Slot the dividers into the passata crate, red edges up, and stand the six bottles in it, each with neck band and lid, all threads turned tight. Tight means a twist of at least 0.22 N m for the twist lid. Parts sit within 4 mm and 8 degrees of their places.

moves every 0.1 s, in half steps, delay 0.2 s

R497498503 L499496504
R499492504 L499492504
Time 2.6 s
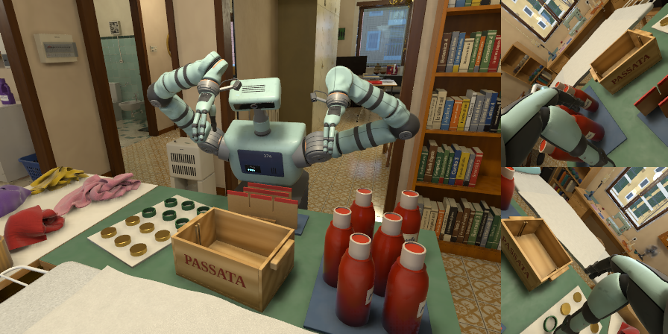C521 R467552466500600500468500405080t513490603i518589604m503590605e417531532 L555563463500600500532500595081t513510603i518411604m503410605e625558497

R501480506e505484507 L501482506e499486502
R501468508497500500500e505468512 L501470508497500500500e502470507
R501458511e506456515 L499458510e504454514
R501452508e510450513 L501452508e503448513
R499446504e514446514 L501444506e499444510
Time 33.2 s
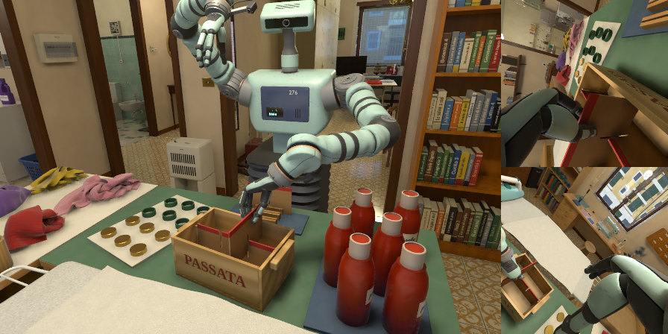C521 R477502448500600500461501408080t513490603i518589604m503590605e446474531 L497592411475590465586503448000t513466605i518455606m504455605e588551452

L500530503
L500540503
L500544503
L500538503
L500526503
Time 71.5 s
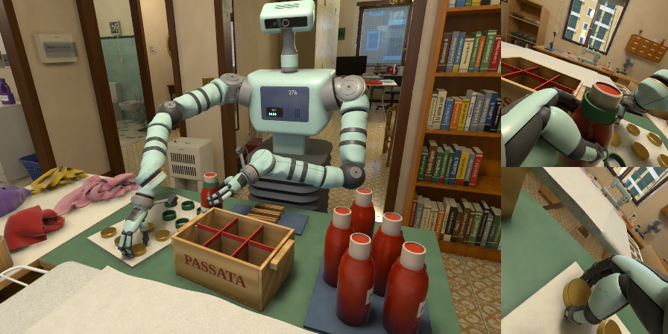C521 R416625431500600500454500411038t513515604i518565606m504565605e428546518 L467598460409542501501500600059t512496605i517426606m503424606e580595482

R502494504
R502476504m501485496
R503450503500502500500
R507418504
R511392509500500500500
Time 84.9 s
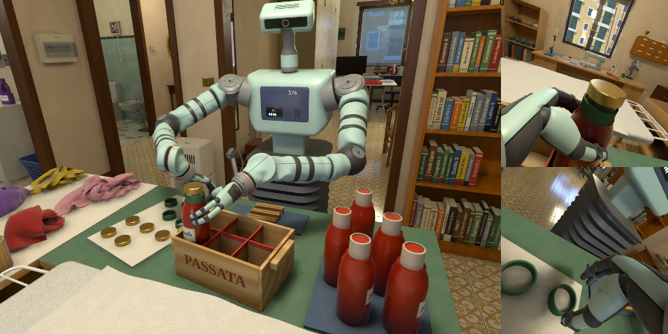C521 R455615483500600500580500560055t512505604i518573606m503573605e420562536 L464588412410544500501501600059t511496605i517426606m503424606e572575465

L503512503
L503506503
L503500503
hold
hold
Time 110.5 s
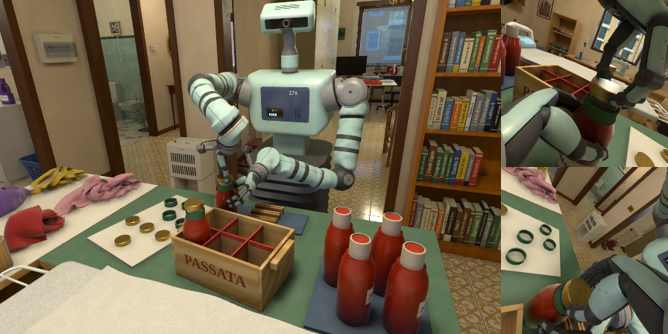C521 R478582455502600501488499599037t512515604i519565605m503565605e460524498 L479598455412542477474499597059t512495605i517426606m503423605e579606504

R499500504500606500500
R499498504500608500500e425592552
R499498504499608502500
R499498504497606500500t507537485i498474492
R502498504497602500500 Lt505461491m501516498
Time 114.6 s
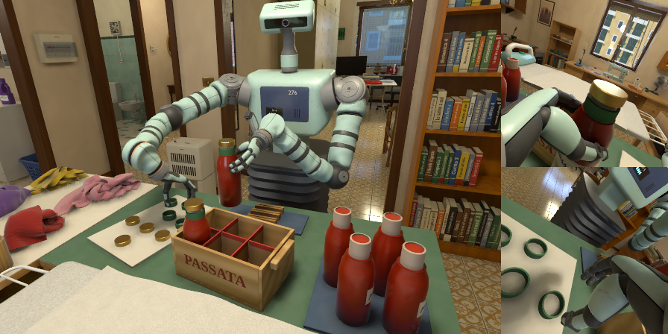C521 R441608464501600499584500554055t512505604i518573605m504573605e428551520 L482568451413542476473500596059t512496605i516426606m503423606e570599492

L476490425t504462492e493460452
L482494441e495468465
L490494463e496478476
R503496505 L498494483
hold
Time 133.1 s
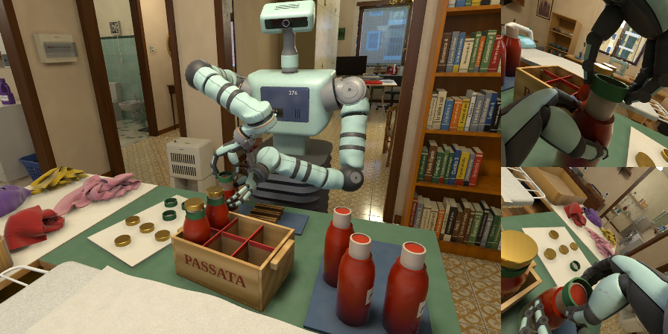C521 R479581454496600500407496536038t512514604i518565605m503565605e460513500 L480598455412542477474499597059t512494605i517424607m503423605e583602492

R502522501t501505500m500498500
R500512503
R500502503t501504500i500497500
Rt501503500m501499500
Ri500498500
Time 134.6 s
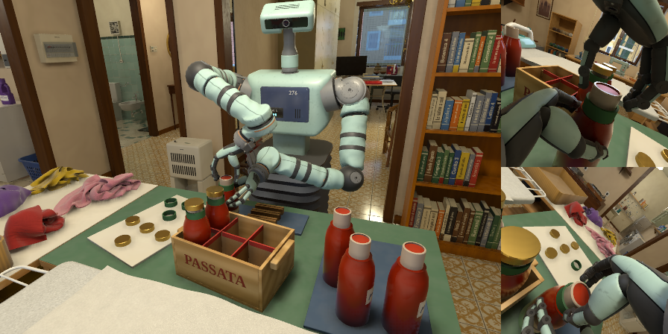C521 R479581454496600500407496536049t512509605i518571606m503570606e460514500 L480598455412542477474499597059t512494605i517424607m503423605e583602492

R453478497500478500500
R431504492500466500500
R412526489501458498500
R405538489500454497500
R404542490498454499500
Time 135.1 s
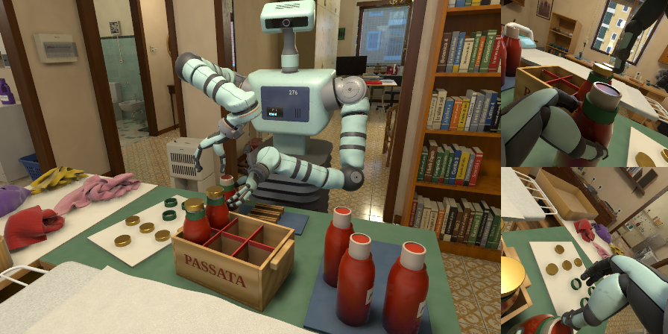C521 R466576452497600499401497515054t512506605i518573606m503573606e452507505 L480598455412542477474499597059t512494605i517424607m503423605e583601492

R404544490500454500500
R405544489500452500500
R405544489498452499500e432542550
R404542487498452499500e438550550
R404542487500452500500e449548546
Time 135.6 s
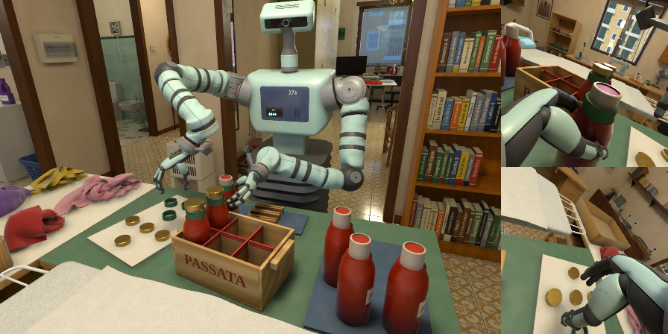C521 R439588449499600499405499470054t512506605i518573606m503573606e431514515 L480598455412542477474500597059t512494605i517424607m503423605e583601492

R404544487500454500500e459546544
R404544487498454499500e468546536 Li499519500
R408546488498454499500
R421550492498460499500
R437550492499470502500
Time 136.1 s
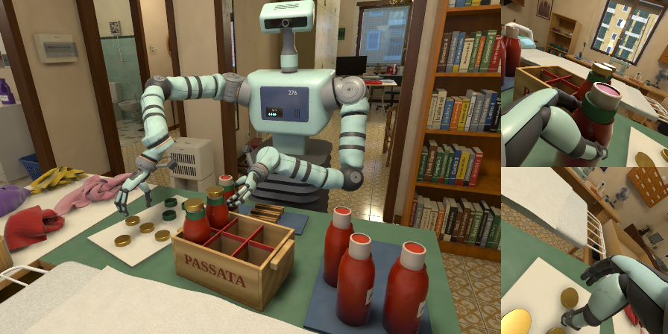C521 R412602445500600501428501431054t512506605i518573606m503573606e418526528 L480598455412542477474500597059t512494605i517424607m503423605e583601492

R464544493499482502500
R488536498497492500500 L504496501500500500500
R502520501
hold
hold
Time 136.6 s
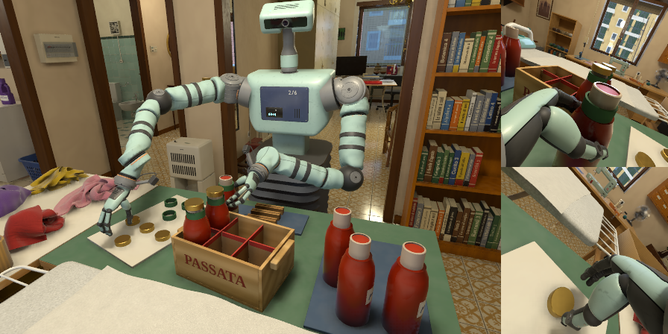C521 R400615443500600500443500418054t512506605i518573606m503573606e417537530 L480598455413543477474500597059t512494605i517424607m503423605e583601492

hold
hold
hold
R506494499
hold
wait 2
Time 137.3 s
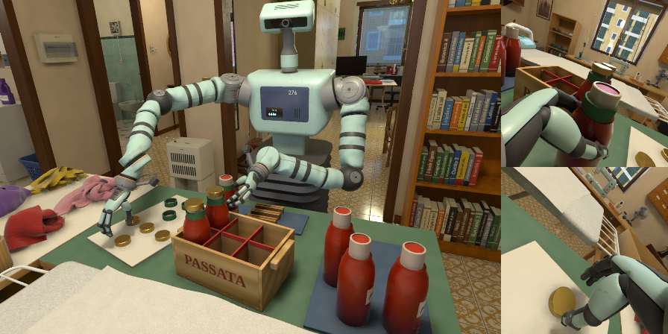C521 R401615443500600500443500418054t512506605i518573606m503573606e417538530 L480598456413543477474500597059t513494605i517424607m503423605e583601492

R503516503502500501500
R502538504
R503544503
R503538503
R502520501
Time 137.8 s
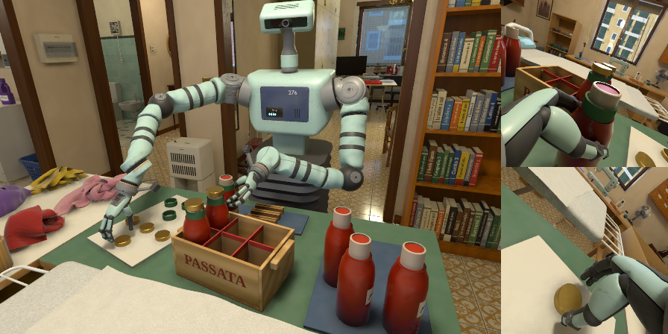C521 R400621443500600500443500418054t512506605i518573606m503573606e418541528 L480598456413543477474500597059t513494605i517424607m503423605e583601492

R503504503
hold
Rm501500500
Rt501501500i500499500m501497500
Rt501507500i500494500m500491500
Rt500510500i500490500m500488500
Rt500510500i500490500m500488500 Lt502461491i500518500
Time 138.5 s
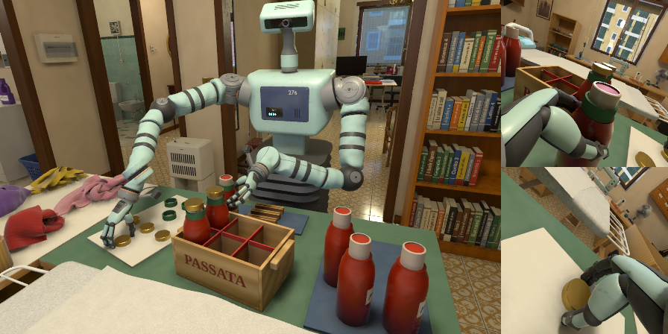C521 R400625443500600500443500418054t512506605i518573606m503573605e420545527 L480598456413543477474500597059t513494605i517424607m503423605e583601492

Rt500509500m500494500
Rt500506499i500496499m500498499
Rt502523495i500486497m500493498
Rt503536487i499477493m500487495
Rt504540484i499474491m501485495
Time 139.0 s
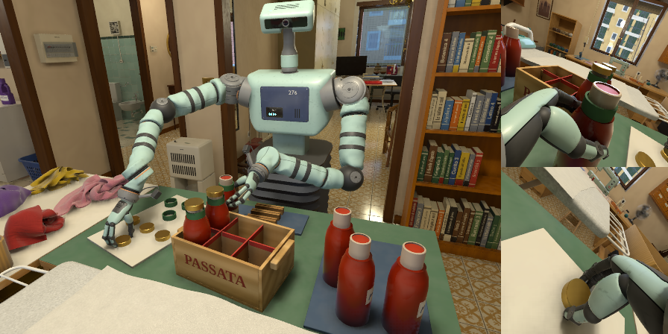C521 R400625443500600500443500418040t513512605i518565606m503564606e420545527 L480598456413543477474500597059t513494605i517424607m503423605e583601492

Rt504540483i499471490m501483494
R503494503m501483495
R503476503
R504452501
R516426503500498500500 L504494501
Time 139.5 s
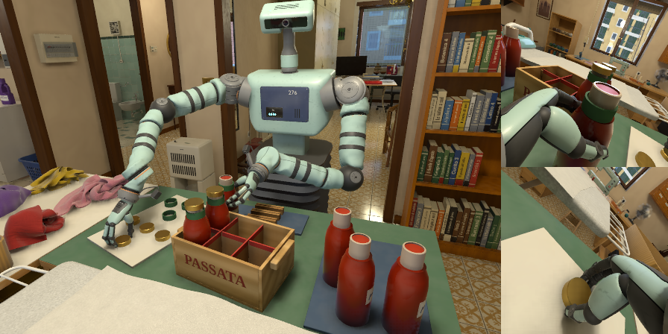C521 R400625443500600500443500418037t513515604i518565605m503563605e420545527 L480598456413543477474500597059t512494605i517424607m503423605e583601492

R535408505500496500500t503538485i499473491m501484495
R564410511500492500500t503537486i499474492m501485495
R591420516500488500500t503536487
R608430517500486500500t503535488i498475493
R617438519501484498500t503534488i498476493m500486496
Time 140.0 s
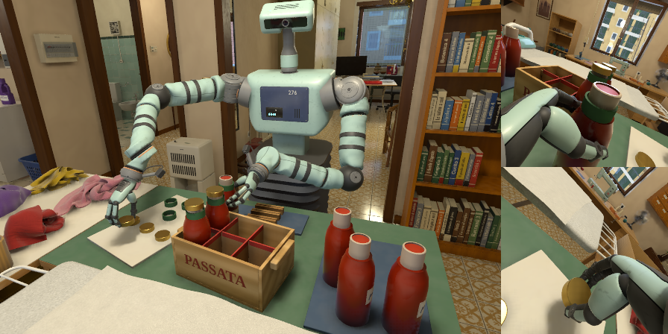C521 R408606444500600500446500416037t513514604i519564605m503563605e415531532 L480598455413543477474500597059t512494605i517424607m503423605e583601492

R620444519501482498500
R620446519503484500500t503533489i498477494
R621444517501484498500
R621444517500482500500
R620444519500482500500
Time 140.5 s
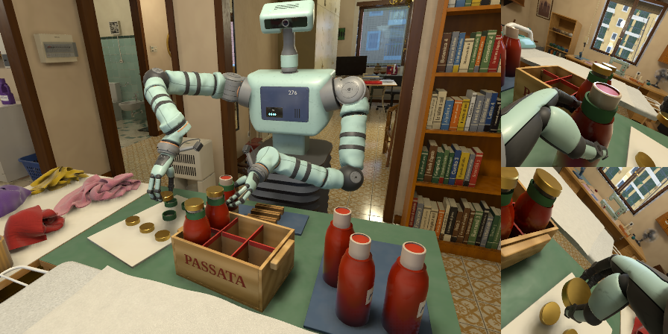C521 R438590449500600500458500409037t513514604i519564605m503563605e416519532 L480598455413543477474500597059t512494605i517424607m503423605e583601492

R617446519501484498500
R607452516501486498500
R592458514500488500500
R566472511500490500500
R542486509501494498500
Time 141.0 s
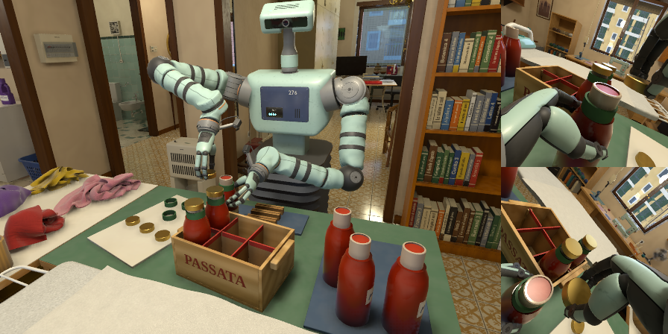C521 R469576453500600500473500404037t513514604i518565605m503563605e424509525 L480598455413543477474500597059t512494605i517424607m503423605e583601492

R520492504
hold
Lt505461491
hold
hold
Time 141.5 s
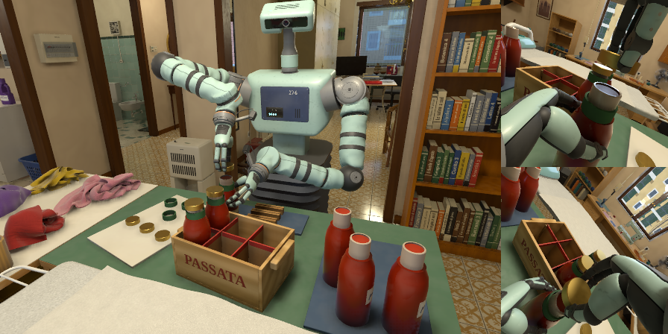C521 R479573454500600500477500403037t513514604i518565605m503563605e428506522 L480598455413543477474500597059t512494605i517424607m503423605e583601492

hold
R502498504
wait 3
R502514504499500502500
R501530506499500504500
R501528506
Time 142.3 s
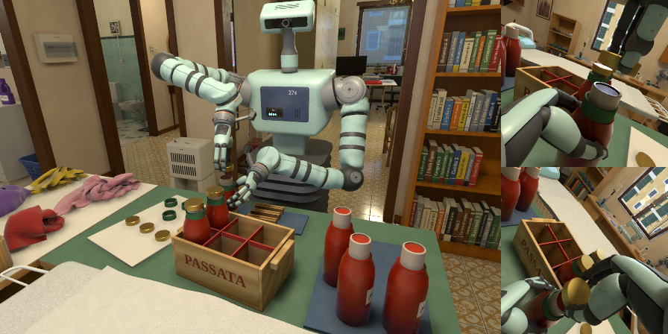C521 R479573454500600500477500403037t513514604i518565605m503563605e428506522 L480598455413543477474500597059t512494605i517424607m503423605e583601492

R502522504
R503516503
R503512503
R502506501
Rt502534488i499476493
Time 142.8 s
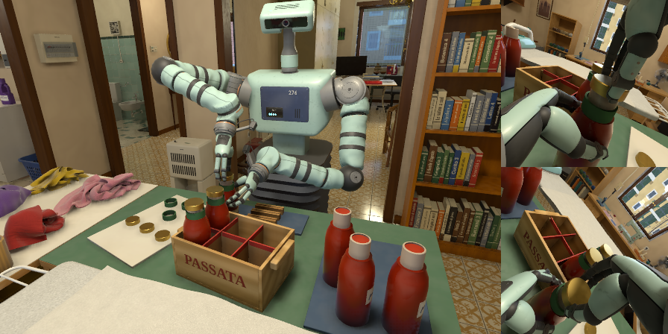C521 R479581455498600500477499403037t513514604i518565605m503563605e428510520 L480598455413543477474500597059t512494605i517424607m503423605e583601492

hold
hold
R503498503499522502500
R503498503500550500500
R504498501500576500500
R504498501500594500500
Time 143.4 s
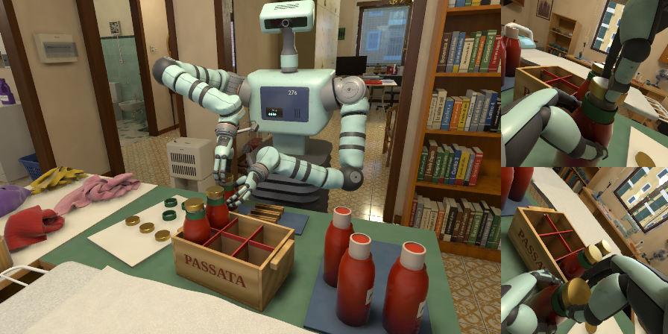C521 R479581455498600500466499406037t512514604i518564605m503563605e430510518 L480598455413543477474500597059t512494605i517424607m503423605e583601492

R504498501499604502500
R504498501500608503500
R503498503502608501500e571520458
R503498503500606500500
R503498503500606500500m501485495
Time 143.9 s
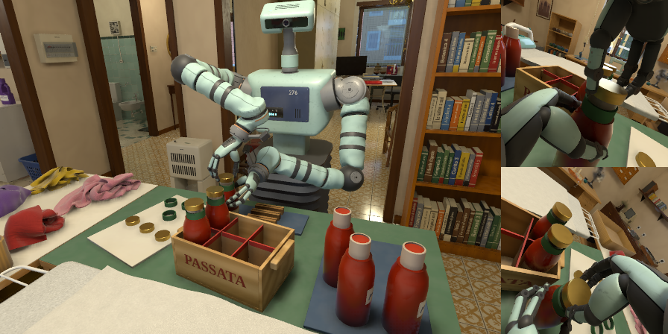C521 R479581455499600501404499471037t512514604i518564605m503563605e448509506 L480598455413543477474500597059t512494605i517424607m503423605e583601492

R503498503500606500500
R502498501500606500500
R502498501500606500500e528542485
R502498501500606500500
R499500502500606500500
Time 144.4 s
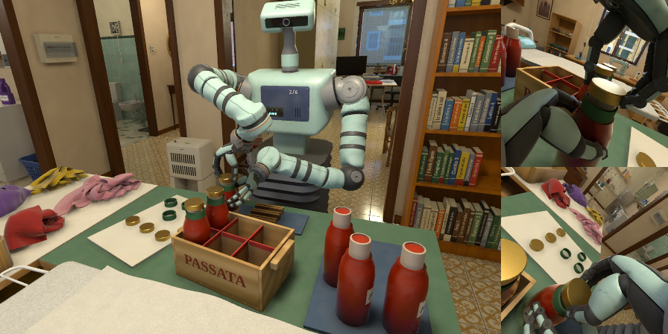C521 R480582455500600502426499567037t511514604i518564605m503563605e462516499 L480598455413543477474500597059t512494605i517424607m503423605e583601492

R499500502497606500500
R499498502497604500500t505535488
R496500502498606499500
R497500503498606499500
R497500503500606500500
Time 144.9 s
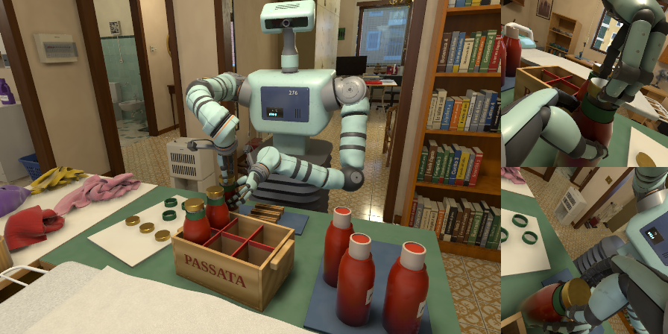C521 R480582454501600501519499598037t512514604i518564605m503563605e459527498 L480598455412543477474499597059t513494605i517423607m503422605e583601492

R497500503498606499500
R497500503497608500500
R497500503497608500500
R499498502497602500500
R499498502498596499500
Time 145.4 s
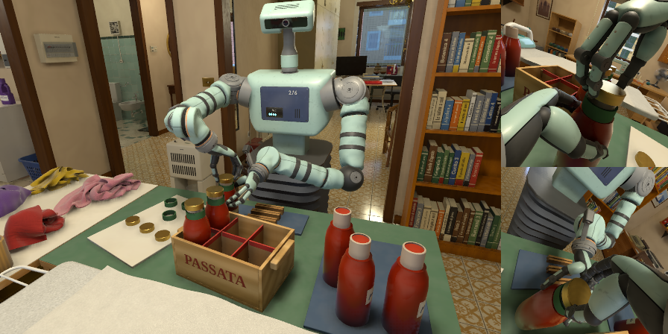C521 R479582455501600500594499535037t512514604i518564605m503563605e439548510 L480598456412543477474499597059t513494605i517424607m503423606e583601492

R500498500497576497500
R500498500497554500500t508535488i498476493e500544528
R500498500497542500500
R500496500497536500500t513535488
R500496500497522503500
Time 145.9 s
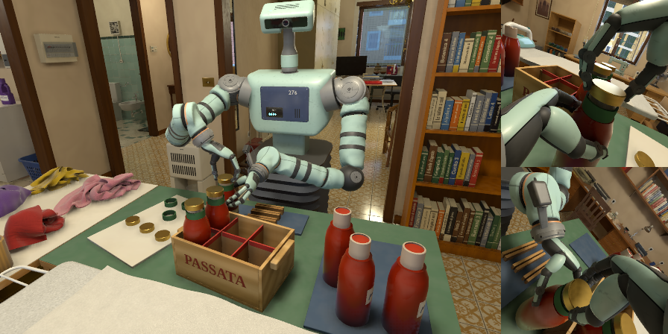C521 R479582455501600499594499466037t507514604i519563605m504564605e433566522 L480598455412543478475499597059t512494605i517424607m503422606e583601491

hold
R500498500499504502500t514535488
Lt506461491i500518500m500520497
hold
Rt512527493i498482496m500488497
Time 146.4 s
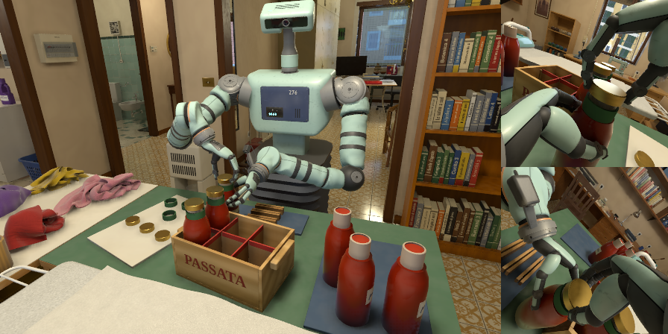C521 R479582455501600499589499454037t508514604i519563605m504564605e433569525 L480598455412543478476499597059t512494605i517424607m503422606e583601491

R500496500t504510499i499494499m500496499
Rt500499500i500501500m500501500
Rt500499500m500501500
R502496501t501499500i500502500m500502500
Rt501498500i500502500m500502500
R502492504t502494500i499505500m500505500
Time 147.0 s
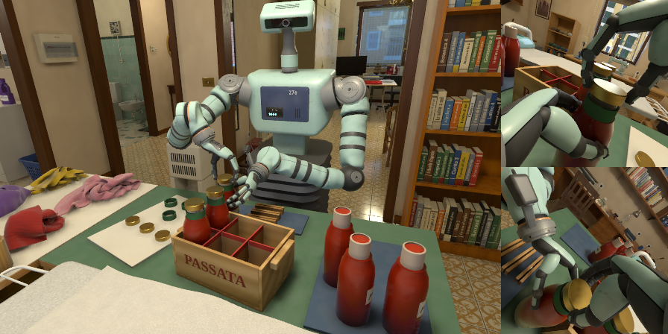C521 R479582454500600498588499453041t507511604i519566605m504566606e433569525 L480598455412543477475500597059t513494605i518424607m502422606e583601491

R502476504t504492500i499510500m499509500
R500460503500498500500t504495500i499508500m499507500
R495454503500492500500i499503500m499502500
R485458508500482500500t502501500i499498500
R470476517500462500500
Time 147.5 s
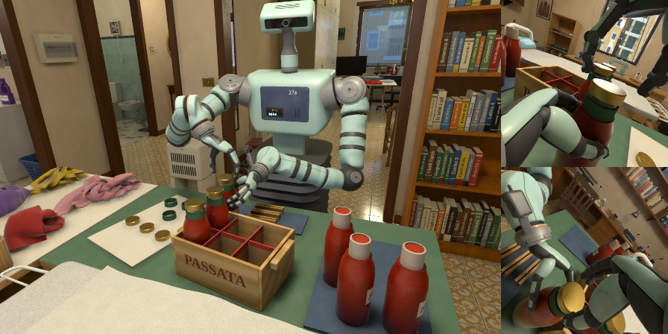C521 R478576455500600498589499454057t511505604i518575605m504575606e432567524 L480598455413543477474500597059t514494605i517424607m502423606e583601492

R453496526500444500500 Lt503461491
R442510529500432500500
R436520530502426501500
R433526530502424501500
R435526531499424502500 L503494503
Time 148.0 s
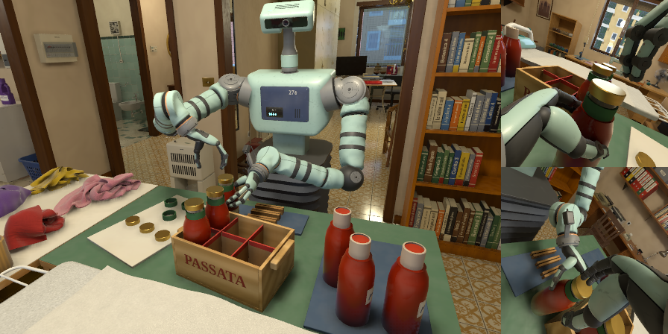C521 R466575460501600499600499500054t512506604i518573605m503573606e426556524 L480598455413543477474500597059t513494605i517424607m502423606e583601492

R436526533499424502500 L503480503
R435526534500422503500 L504468501
R433526533500422503500 L508464499499502502500
R435528531500422503500 L517462498499506502500
R436528533499422504500 L534460494500512500500e534486469
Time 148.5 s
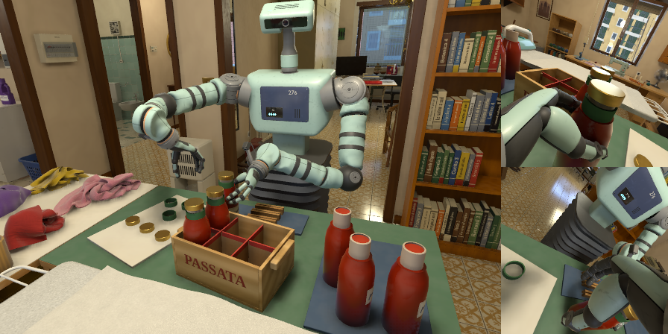C521 R447583469502600499574499567054t512506604i518573605m503573606e422540523 L480595455413543477474500597058t512494605i517424607m502422606e582601492

R439532533499424504500 L549454491500518500500e557476456
R447550529500434503500 L566444487499526502500e582464446
R457570524500446503500 L579436483499530502500e604446438
R472584515500462503500 L585434480498534499500e617426438
R485586508499480502500 L582434477497534500500e620406444
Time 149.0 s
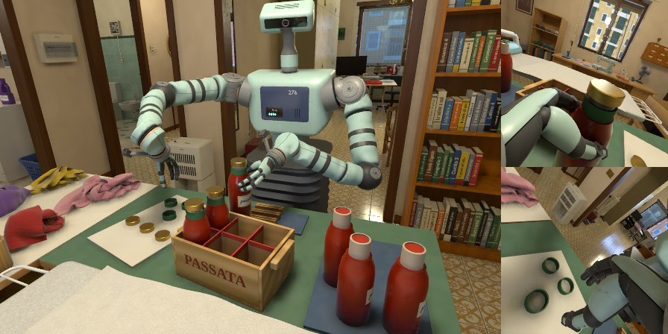C521 R430595476502600500516500599054t512506604i518573605m503573606e423530522 L492583453410542492491500600058t512494605i517424607m502422606e594596483

R498570506499492502500 L568438471499528502500e601400454
R501546506 L551444464500520500500e573408465
R500520503 L527454455500512500500e540428471
R500504503 L504464446e506450471
L478474432499494502500e470476470
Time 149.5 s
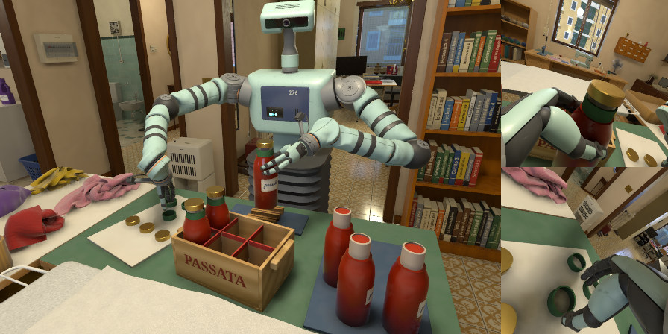C521 R427614478501600500502500600054t512506604i518573605m503573606e424541521 L509568445411543515517500599058t512494605i517424607m502422606e622573470

L459482424499486502500e441498471
L443488421499480502500e419510472
L436492418500476500500e405512473
L433494418500476500500e400508479
L436494423497476500500e402502483
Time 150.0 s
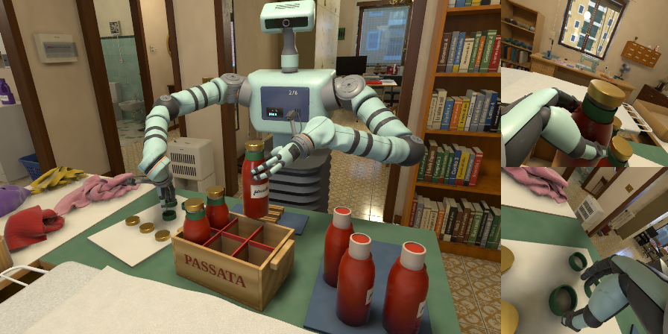C521 R427614478501600500502500600054t512506604i518573605m503573606e425542520 L499565424410542507507500600058t512494605i517424607m502422606e612568462

L446494437497478500500e414496488
L457494449500482500500e425494493
L470492462500486500500e443492497
L481494476499490502500e460492498
L492494491
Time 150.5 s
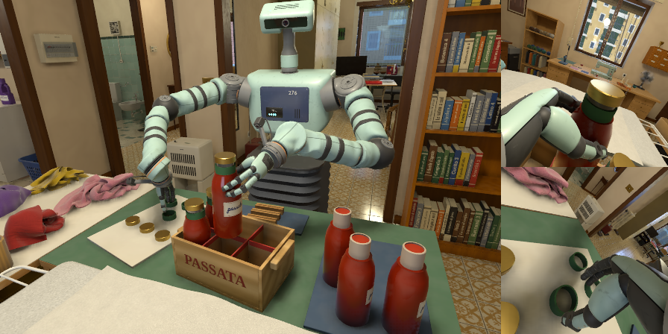C521 R427614478501600500502500600054t512506604i518573605m503573606e424542521 L484565404410543490489500599058t511494605i517424607m502422606e589568458

hold
hold
hold
hold
hold
L505494504t506461491i499517500m502520497
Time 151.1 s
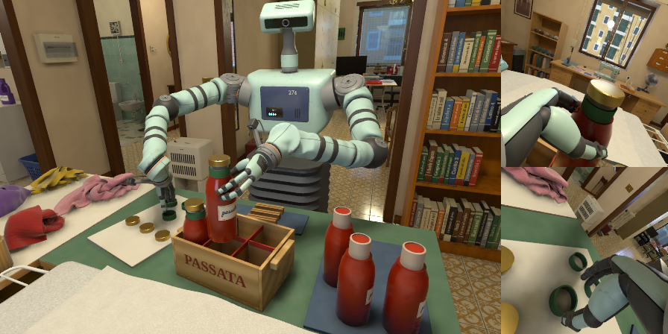C521 R427614478501600500502500600054t512506604i518573605m503573606e425542521 L482565402410542487486500599058t511494605i517424607m502422606e584567458

hold
L505492504
hold
hold
L502508504500500497500
L503524505499500494500
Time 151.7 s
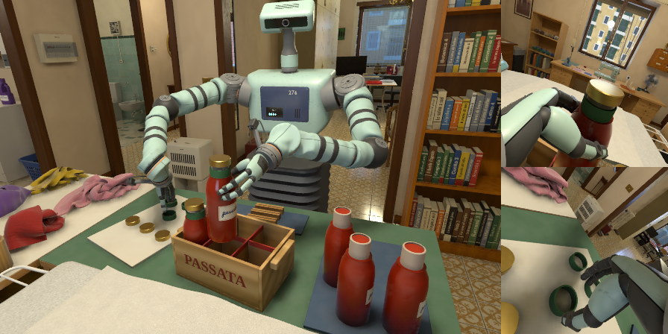C521 R427614478501600500502500600054t512506604i518573605m503573606e425542521 L482565402410542487486500599058t512494605i516423607m502422606e585567458

L503530505
L502526504
L502514504
hold
hold
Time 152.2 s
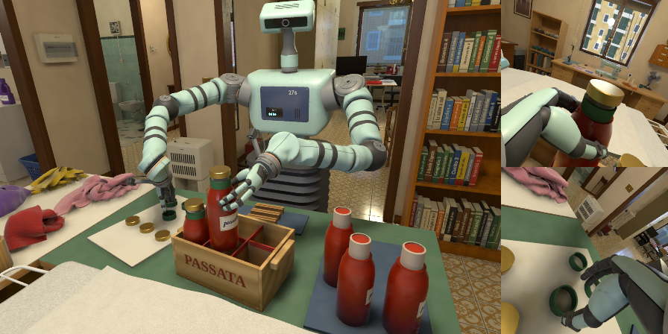C521 R427614478501600500502500600054t512506604i518573605m503573606e425542521 L482572402411544487486501599058t512494605i516423607m502422606e584570460

hold
hold
L505508504
L505526504
L502544504
